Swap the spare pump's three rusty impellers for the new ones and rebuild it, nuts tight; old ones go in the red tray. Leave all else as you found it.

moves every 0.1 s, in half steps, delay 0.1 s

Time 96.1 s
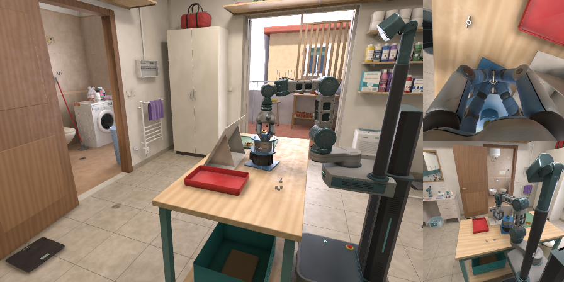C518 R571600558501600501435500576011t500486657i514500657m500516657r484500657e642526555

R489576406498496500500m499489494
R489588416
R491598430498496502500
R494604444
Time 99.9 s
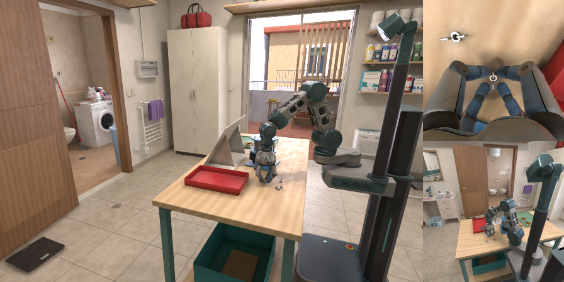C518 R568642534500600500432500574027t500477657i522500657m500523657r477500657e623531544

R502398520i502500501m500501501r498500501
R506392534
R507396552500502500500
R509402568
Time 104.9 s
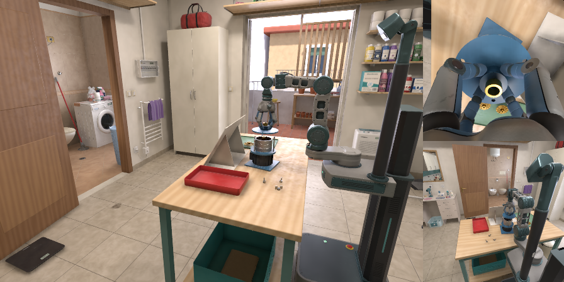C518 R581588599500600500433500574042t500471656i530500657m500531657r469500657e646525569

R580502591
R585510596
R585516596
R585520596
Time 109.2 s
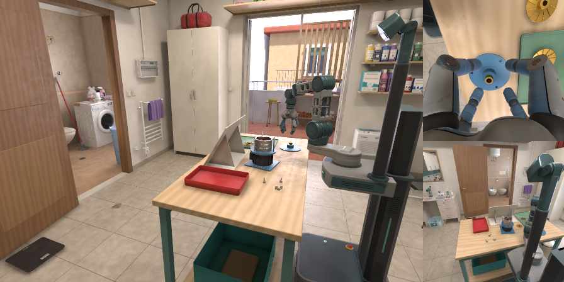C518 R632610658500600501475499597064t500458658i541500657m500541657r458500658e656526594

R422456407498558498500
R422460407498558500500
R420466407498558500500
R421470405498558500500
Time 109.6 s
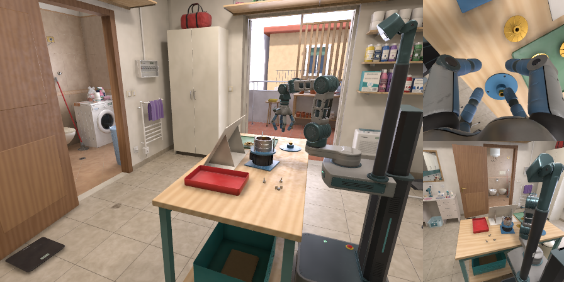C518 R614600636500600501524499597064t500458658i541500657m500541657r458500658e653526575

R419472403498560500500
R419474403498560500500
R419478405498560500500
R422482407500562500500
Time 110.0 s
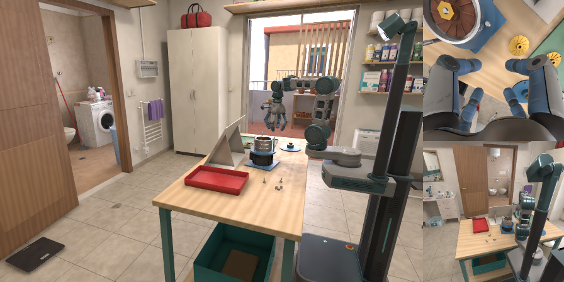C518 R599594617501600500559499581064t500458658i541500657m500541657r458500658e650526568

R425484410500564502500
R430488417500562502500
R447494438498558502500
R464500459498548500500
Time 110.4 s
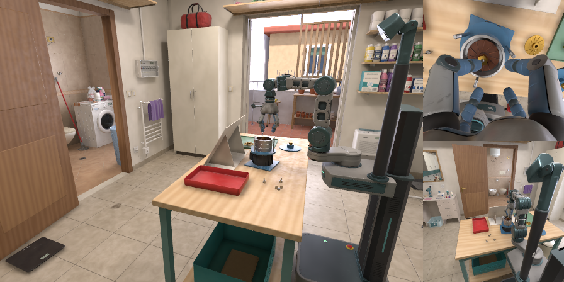C518 R583591599501600501589499546064t500458658i541500657m500541657r458500658e645526562

R483502479498528500500
R495500495500510502500
R500500502
hold
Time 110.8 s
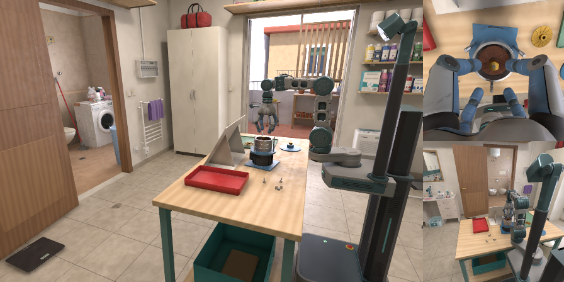C518 R580592595500600500596500529064t500458658i541500657m500541657r458500658e643526560

Rt500506500i495500500m500494500r507500500
R500504500t500512500i488500500m500488500r513500500
R500508502500502500500t500512500r513500500
R497510503i489500500m500489500r506500500
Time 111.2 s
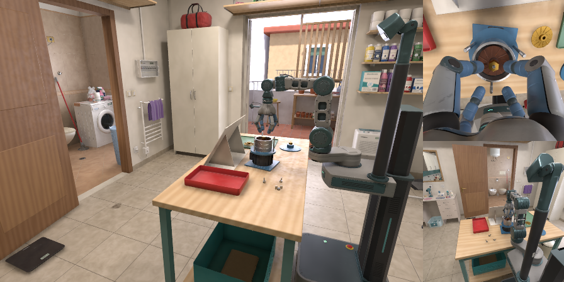C518 R580592595500600500596500529050t500466658i535500657m500535657r466500658e643526560

R495512503500504500500t500505500i495500500m500495500r505500500
R495512503500506500500t500501500i499500500m500499500r503500500
R495514503500508500500t500507498i492500497m500493497r511500496
R495514503500506500500t500501500i499500500m500499500r502500500
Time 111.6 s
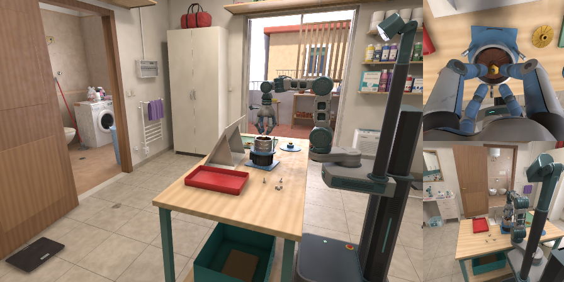C518 R579595596500600500597500525037t500472658i528500657m500528657r472500658e642526561

R495512503500506500500t500505498i493500497m500492497r507500497
R497510503t500498501i502500502m500502502r497500502
R498512500500502500500i502500501m500502501r497500501
R500526500
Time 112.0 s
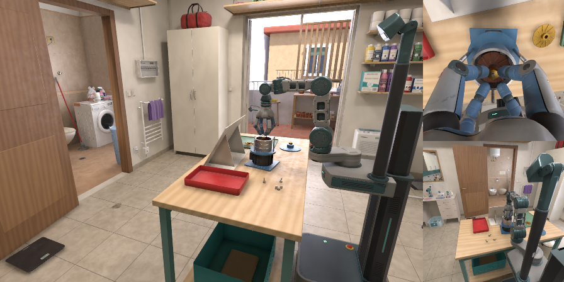C518 R578597597500600500598500522030t500475657i524500656m500524656r477500656e640526561

R500536500
R500526500
hold
hold
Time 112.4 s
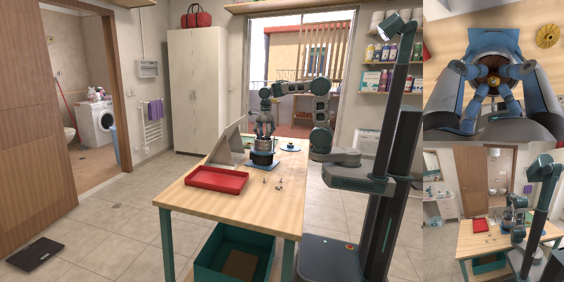C518 R578603596501600500598499522034t500474658i526500657m500526657r474500657e639526561

hold
Rt500505500i496500500m500496500r505500500
hold
Rt500505500i496500500m500496500r505500500
Rt500505500i496500500m500495500r505500500
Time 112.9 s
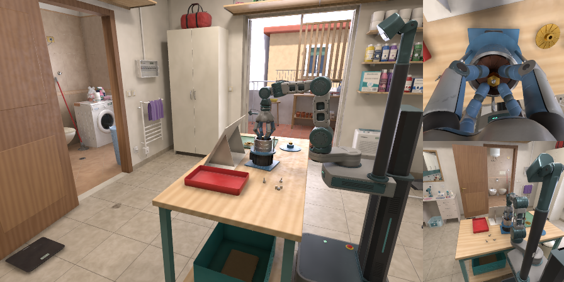C518 R578603596500600500598500522029t500477658i524500657m500524657r477500657e640526561

Rt500505500i496500500r505500500
Rt500501500i496500500m500495500r505500500
Ri495500500m500495500r501500500
Rt500507496i492500496m500492496r509500495
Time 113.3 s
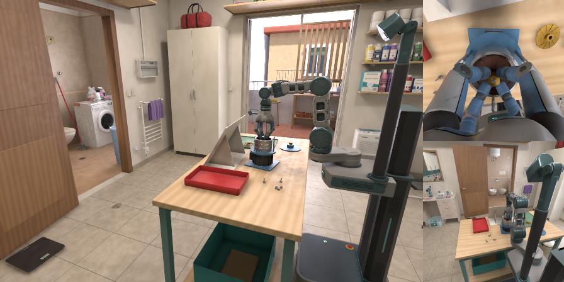C518 R578603596500600500598500522021t500480658i520500658m500519658r481500658e640526561

Rt500520489i475500485m500475485r527500484
Rt500531481i461500470m500461470r541500469
R500500502500498500500t500532478i457500465m500458465r544500464
R500498502500478500500t500531479i458500466
R500498502500454500500
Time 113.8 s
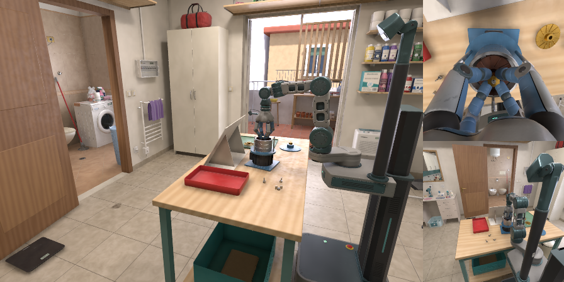C518 R578603596501600500598499522016t500483657i518500656m500517657r483500657e639526561

R500498502500422500500
R500498500498396500500
R500498500498382500500
R500498500500380500500
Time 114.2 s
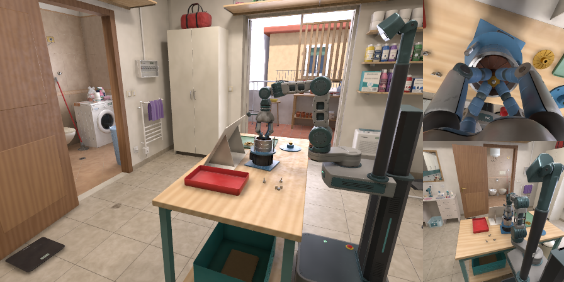C518 R578603596501600500573500569016t500483656i518500656m500517656r483500657e640526563

R500498500500382502500
R500498500500382500500
R500498500500380500500
R500498500500380500500
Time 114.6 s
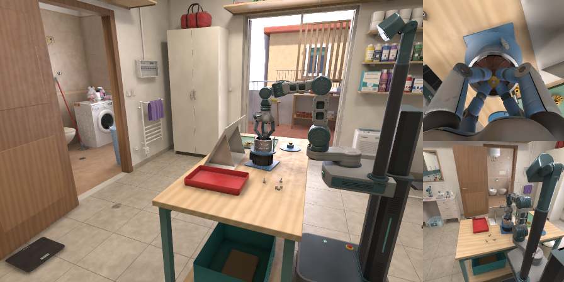C518 R578603597500600500494500600016t500483656i518500656m500517656r483500657e642526567

R500498500500382500500
R500498500500382498500
R500498500500382498500
R500498500498382500500
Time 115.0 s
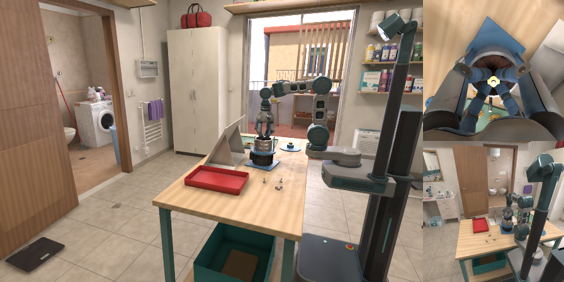C518 R578603597500600501419500559016t500483656i518500656m500517656r483500657e644526571

R500498500498380500500
R500498500500380500500
R500498500500382500500
R502498500500382500500
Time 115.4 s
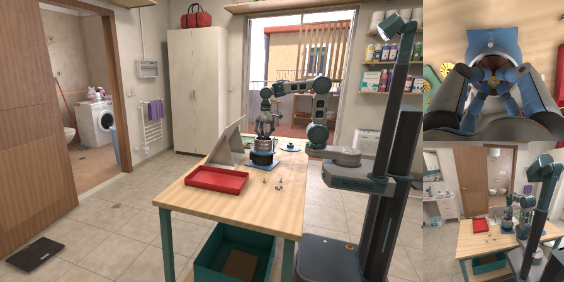C518 R578603597500600500403500475016t500483656i518500656m500517656r483500657e646526576

R502498500500382500500
R502498500500382500500
R502498500500382500500
R502498500500382500500
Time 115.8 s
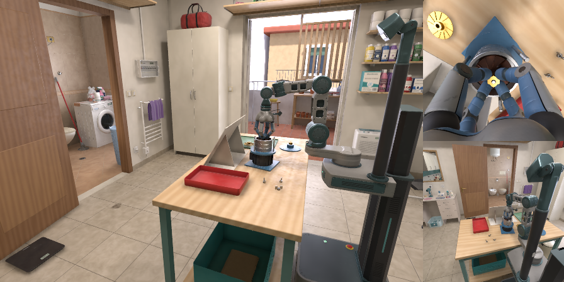C518 R578603597500600500457500410016t500483656i518500656m500517656r483500657e648526581

R502498500500380500500
R500498500500380500500t500530481i459499466r543499464
R500498500500382500500
R502498500500390500500
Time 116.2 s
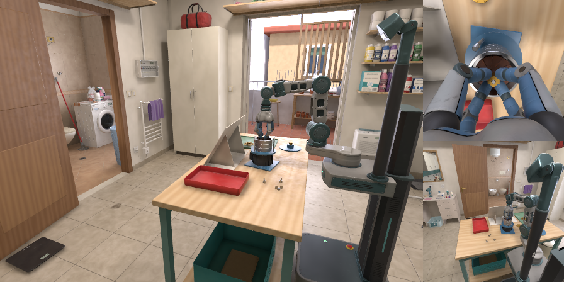C518 R578603596500600500543500410016t500483656i518500656m500517656r483500657e648526586

R502498500500430500500
R500498502500474500500
hold
Ri458499466r543499464
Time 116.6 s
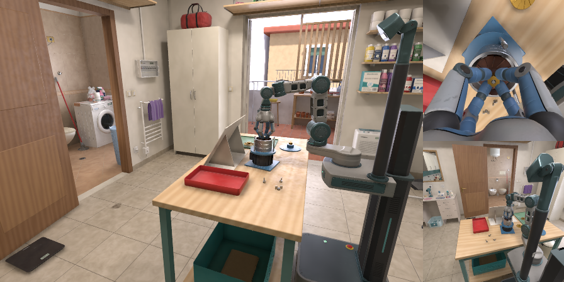C518 R578603596500600500583500444016t500483657i518500656m500517656r483500657e648526589

Rt500523486i467499476m499466476r535499475
R502498500500506500500t500508496i488500493m500487493r513500493
R500498500500518500500t500499500i501500500m500501500r499500500e500500490
R500498500500556500500t500497500i503500500m500503500r497500500
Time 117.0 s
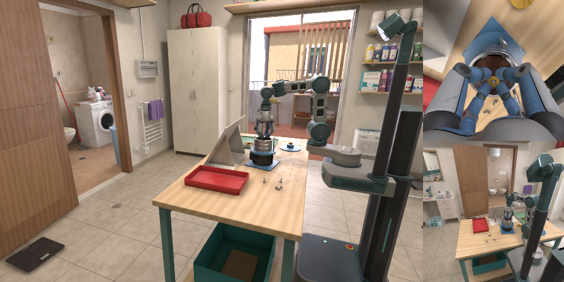C518 R578603596500600500581500441018t500482657i518500656m500518657r482500657e649526589

R500498500500596500500t500495500i505500500m500505500r495500500
R500500502500614500500t500494500i506500500m500506500r493500500
R502500500500618500500i506500500r493500499
R500500498500618500500i503500501r496500500
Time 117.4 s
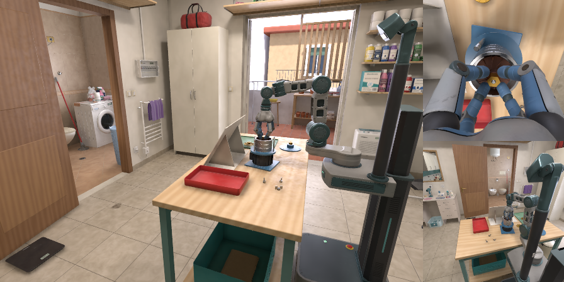C518 R578603597499600500525500403029t500476657i524500657m500523657r476500657e648526585

R500500500500618500500r499500500
R500500500500618498500
R500500500500618498500
R500500500500616500500
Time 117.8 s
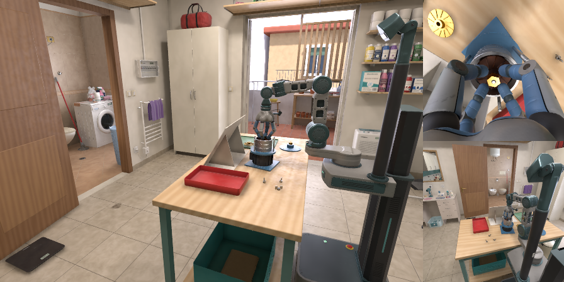C518 R578602597500600500442500419033t500474657i526500658m500526657r474500657e648526581

R500500500500616500500
R500500500500618500500
R500500500500618500500
R500500500500616500500
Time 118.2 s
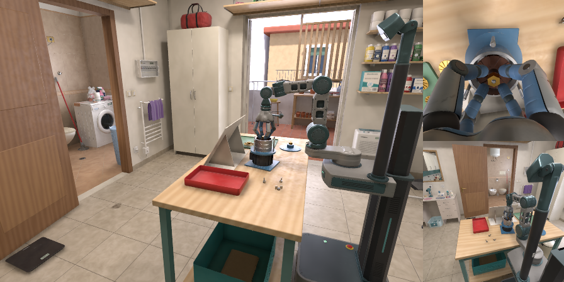C518 R578603597500600500400500503033t500474657i526500658m500526657r474500657e646526575

R500500500500616500500
R500500500500618500500
R500500500500618500500
R500500500500618500500
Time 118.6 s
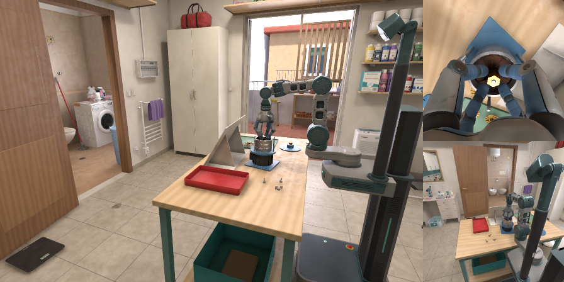C518 R578603597500600500430500571033t500474657i526500658m500526657r474500657e644526571

R500500500500616500500
R500498500500616500500
R500498500500618500500
R500500500500618500500
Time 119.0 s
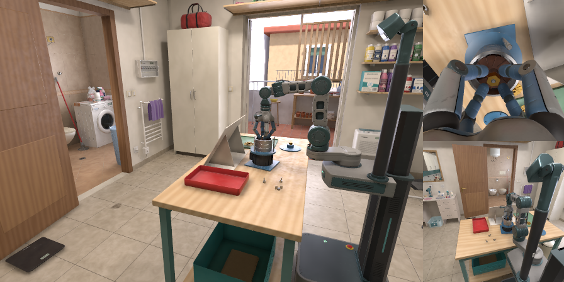C518 R578602597500600500520500598033t500474657i526500658m500526657r474500657e642526566

R500500500500618500500
R500500500500618500500
R500500500500608500500
R500500500502568500500
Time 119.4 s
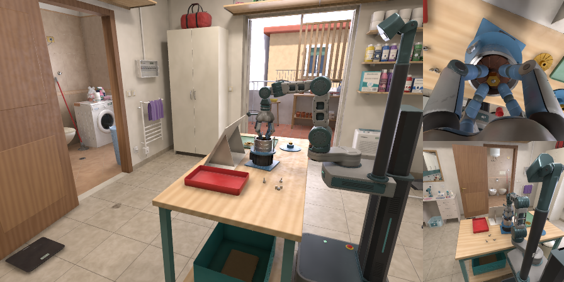C518 R578602597500600499582500558033t500474657i526500658m500526657r474500657e640526564

R500500500502526500500
hold
hold
R500500500500494500500t500504500i495500500m500496500r504500500
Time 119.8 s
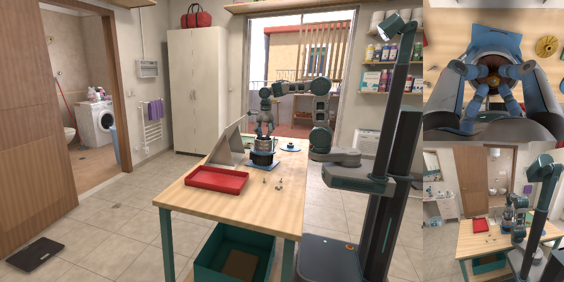C518 R578603597501600500592500539033t500474657i526500658m500526657r474500657e640526562

R500500500500490500500
R500500500500482500500t500504500i494500499r504500500
R500500500500470500500t500504500i494500499m500496500r504500500
R500500500500436500500t500504500i495500500m500496500r504500500
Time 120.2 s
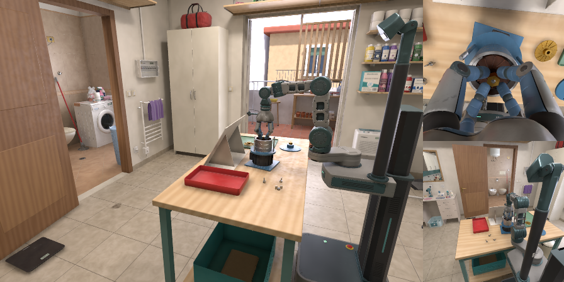C518 R578603597501600500587500549025t500478657i521500657m500522657r478500657e640526562

R500500500500404500500t500502500i496500500m500496500r504500500
R502500500498388500500t500499500i501500500m500501500r504500500
R502498500498384500500t500504498i493500496m500494497r506500497
R500500500500384500500t500512494i482500490m500483491r517500491
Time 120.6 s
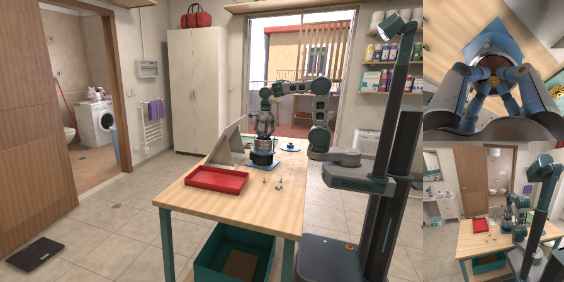C518 R578602596500600500535500593022t500479657i520500658m500520658r481500658e641526565

R500500500500384500500t500518490i471500483m500473484r526500484
R500498500500384500500t500518490i470500482m500473483r528500482
R500498500500384500500r527500483
R500498500500386500500
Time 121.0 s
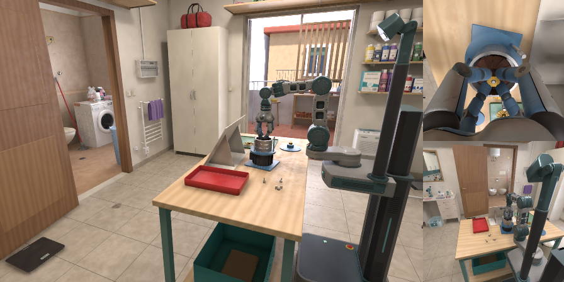C518 R578603597500600500452500588017t500482656i518500657m500518656r482500657e643526568

R500498500500386500500e504500516
R500498500500384498500
R500498500500384500500
R500498500500384500500
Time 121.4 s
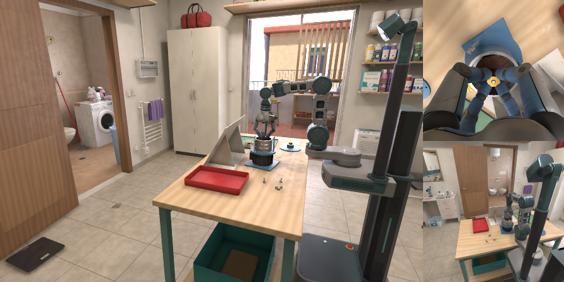C518 R578603597500600500402500522017t500482656i518500657m500518656r482500657e645526572

R500498500500384500500
R500498500500384500500
R500498500500384500500
R502498500500386500500
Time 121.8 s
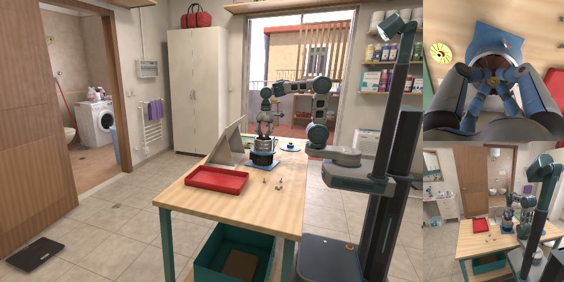C518 R578603597500600500420500441017t500482656i518500657m500518656r482500657e647526577

R502498500500386500500
R500498500500384500500
R500498500500384500500
R502498500500384500500
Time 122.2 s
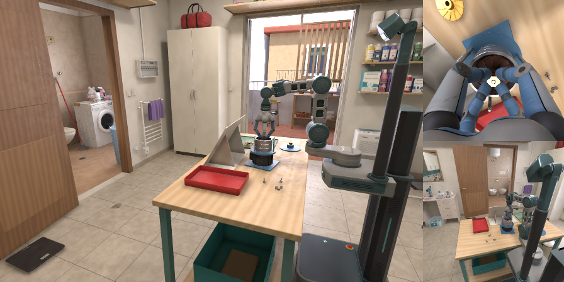C518 R578603597500600500492500400017t500482656i518500657m500518656r482500657e648526582

R502498500500384500500
R502498500500386500500
R502498500500394502500
R500498500500432502500
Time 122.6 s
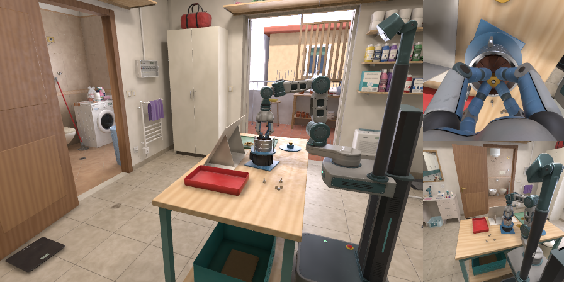C518 R578603596500600500575500434017t500482656i518500657m500518656r482500657e649526588

R500498502500474500500
hold
hold
hold
hold
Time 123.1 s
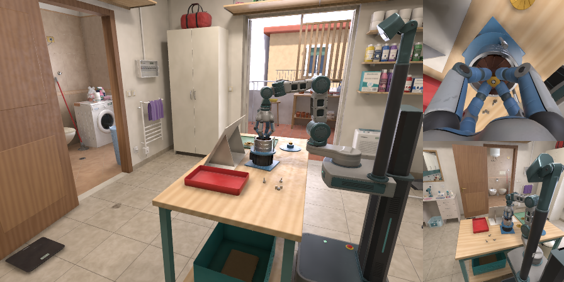C518 R578602596500600500583500444017t500482656i518500657m500518656r482500657e648526588

R500498500500506500500t500509496i485500492m500486493r514500493
R500498500500518500500t500499500i501500500m500499500r499500500
R500498500500556500500t500498500i502500500m500502500r498500500
R502498500500594500500t500496500i504500500m500504500r496500500
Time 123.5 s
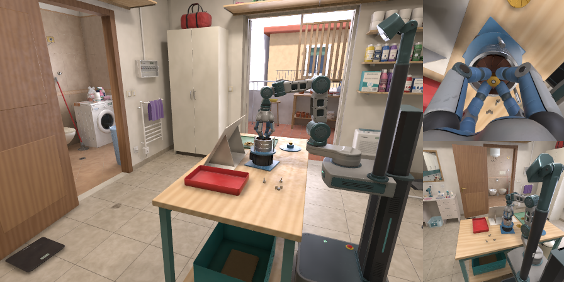C518 R578602596500600500576500435019t500481656i520500657m500519657r481500657e648526588

R500500500500614500500t500497499m500504499r497500499
R500500500500618500500t500498500i503500500
R500500500500618500500t500499500r498500500e496498472
R500500500500618500500t500498501i503500500m500502501r497500501
